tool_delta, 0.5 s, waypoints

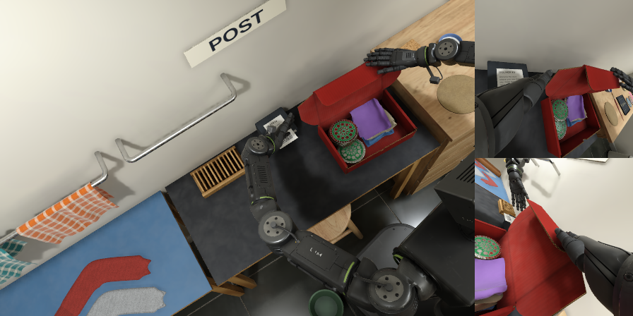R 252 1301 758, -40 91 8, -89 -41 21, 25, tips 47 87 63, 23 121 80, 4 128 86, -14 122 82, -33 103 72. L -34 1287 562, 95 31 6, 22 -53 -82, 25, tips 47 -87 62, 23 -121 81, 4 -129 85, -15 -122 81, -33 -104 71. Base. Camera 1502, -18 92 35, 98 19 0

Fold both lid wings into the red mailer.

R501492509504500499485t500500500i501474519m500499502r499500500l499500500 L520480519500502498501t500500500i500500500r500500500l500501501
